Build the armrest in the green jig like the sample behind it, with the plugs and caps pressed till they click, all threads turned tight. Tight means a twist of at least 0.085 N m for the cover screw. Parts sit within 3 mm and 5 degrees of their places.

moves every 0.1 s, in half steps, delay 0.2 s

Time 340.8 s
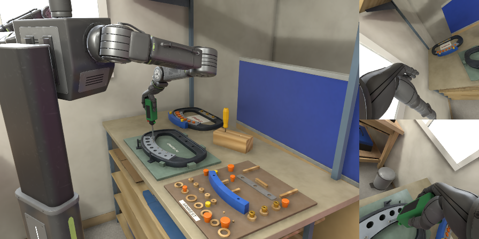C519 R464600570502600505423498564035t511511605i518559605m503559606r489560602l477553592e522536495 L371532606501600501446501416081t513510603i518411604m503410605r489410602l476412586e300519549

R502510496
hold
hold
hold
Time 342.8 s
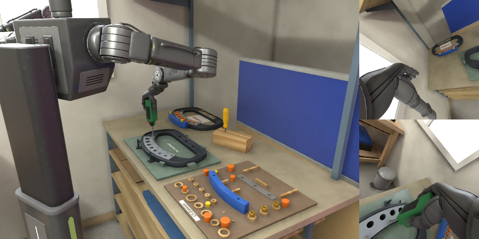C519 R464601570502600505423499564035t512511605i518559605m503559605r489559602l477553592e522537495 L371532606501600501446501416081t513510603i518411604m503410605r489410602l476412586e300519549

R500510496
hold
hold
R502510496
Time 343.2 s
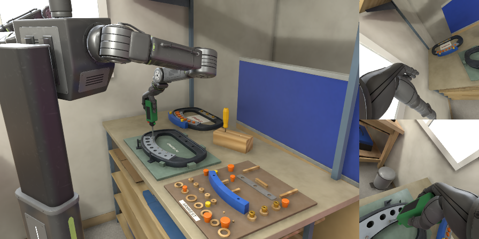C519 R464601570502600505423499564035t512511605i518559605m503559605r489559602l477553592e522537495 L371532606501600501446501416081t513510603i518411604m503410605r489410602l476412586e300519549

hold
R502510496500500500500
hold
hold
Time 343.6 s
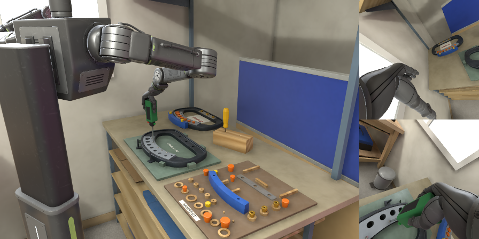C519 R464601570503600505423499564035t512511605i518559605m503559605r489559602l477553592e522537495 L371532606501600501446501416081t513510603i518411604m503410605r489410602l476412586e300519549

hold
R502508496
R502510496
hold
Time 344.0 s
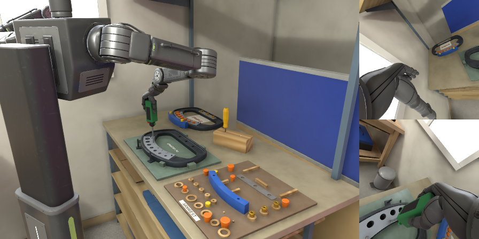C519 R464602570503600505423499564036t511511605i518559605m503560606r489560602l477553592e522537495 L371532606501600501446501416081t513510603i518411604m503410605r489410602l476412586e300519549

hold
hold
Rt511542485m500485495r500492498
R504510498
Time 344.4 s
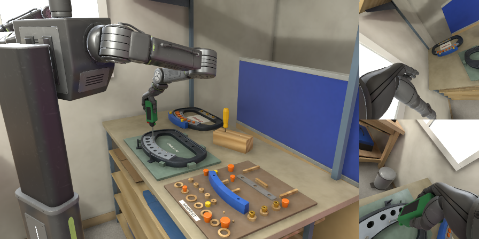C519 R463602569502600505423498563035t505511604i518558605m504561606r490563603l477553592e522538495 L371532605501600501446501416081t513510603i518411604m503410605r489410602l476412586e300519549

Rt517542486
hold
Rt518542485i498480493r500491498
hold
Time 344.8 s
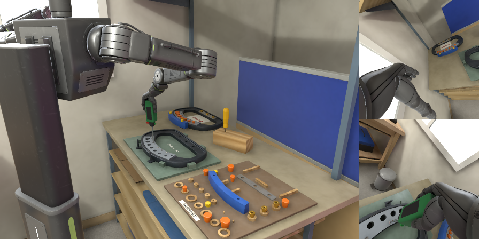C519 R463602569502600505422498563035t505511604i518557605m504561606r489564602l477553592e522538495 L371532606501600501446501416081t513510603i518411604m503410605r489410602l476412586e300519549

Rt519543485
hold
Rt520543484
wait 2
R506508496500490498500t521538487i498483494m499486495r500492498
R506506496500476498500t520533491i498485496m499487496r500493498
R506502496500462498500t518530492i498487496m499488496
R506500494500456498500t515527494i499488497m499489497r501495499
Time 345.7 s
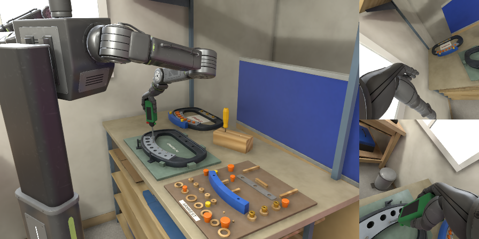C519 R463602569502600506420498560036t507511604i518558605m504561606r489564602l477553592e521538495 L371532606501600501446501416081t513510603i518411604m503410605r489410602l476412586e300519549

R506500494500454500500t513525495i499488497m500490497
R504500494500454500500t510524495i500488497m500491497
R502498494500462502500t508522496
R500496494500472502500t505521496
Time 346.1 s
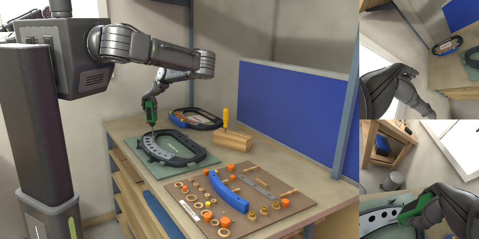C519 R464602569502600506408499539036t515511605i517560606m502560606r489560602l477553592e520539497 L371532606501600500446501416081t513510603i518411604m503410605r489410602l476412586e300520549

R500492494500480500500t502520497m501493498r500499500
R502490496500484500500t499520497
R502486496500486500500t497520497
R500484496500488500500
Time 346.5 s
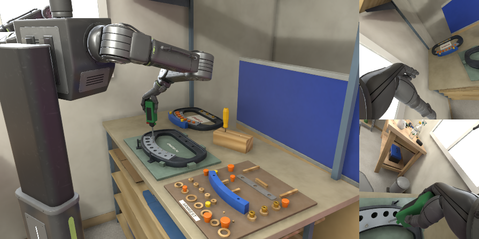C519 R464601569500600506403499524036t520511605i517561606m503559605r489558601l477553592e518540498 L371532606501600501446501416081t513510603i518411604m503410605r489410602l476412586e300520549

R500486496t496520497
hold
Rt496520497
Rt496520497
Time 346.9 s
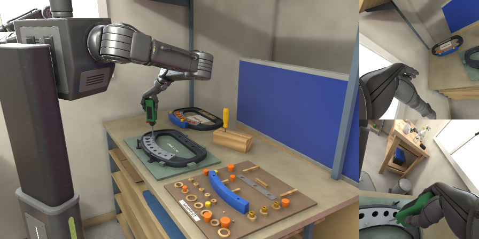C519 R464600569500600506402499518036t517511605i517560606m503559605r489558601l477553592e518540499 L371532606501600501446501416081t513510603i518411604m503410605r489410602l476412586e300520549

hold
hold
R498486506500506500500t498530493i500483496m500491497r501498500
R495476516500514500500t500542485i500477492m501487495r501496500e498482512
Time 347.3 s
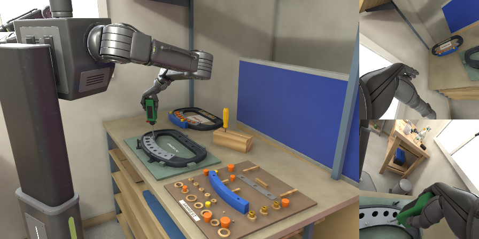C519 R464599569500600506402499518036t515510605i517560606m503559606r489559601l477553592e518540499 L371532606501600501446501416081t513510603i518411604m503410605r489410602l476412586e300520549

R493468532500524500500e493478520
R490470542500532500500t501542485i500476492r500495499e491478522
R490480542500536502500e491482520
R491490534500536502500e491490518
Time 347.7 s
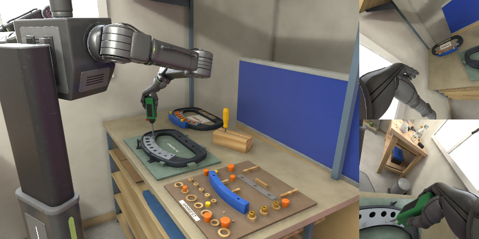C519 R464597572500600505403499525035t514511605i517560606m503559606r490559602l477553592e517537501 L371532606501600501446501416081t513510603i518411604m503410605r489410602l476412586e300519549

R493496520
R498498508502514500500
R500498502502506500500
hold
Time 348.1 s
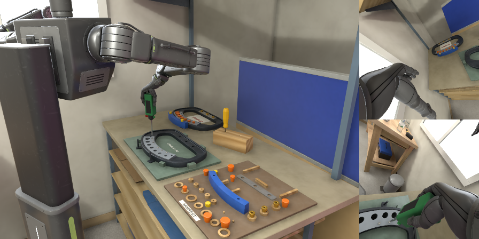C519 R462595578500600505409498542035t513511605i518560606m503559606r490559602l477553592e517536503 L371532606501600500446501416081t513510603i518411604m503410605r489410602l476412586e300520549

R500496498
hold
R500498496
R500504496
R500510496
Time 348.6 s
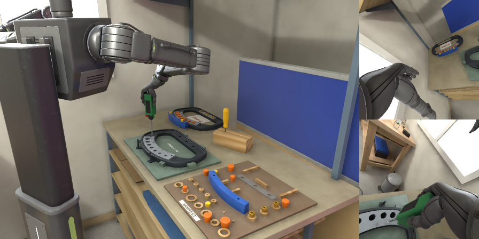C519 R462595578500600505410498543035t513511605i518560606m503559606r490559602l477553592e517536503 L371532606501600501446501416081t513510603i518411604m503410605r489410602l476412586e300520549

R502512496
R500512496
R500510496
R500510496
